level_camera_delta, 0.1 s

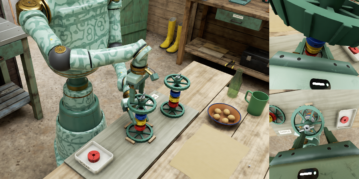R 42 689 905, -1 100 -1, -52 -1 -85, 64. L 68 841 911, 37 38 -85, -92 1 -40, 51. Base. Camera 939, 3 59 81, 100 -5 0

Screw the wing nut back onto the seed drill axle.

R526501488500482501500 L500501501500500500490 B500500500
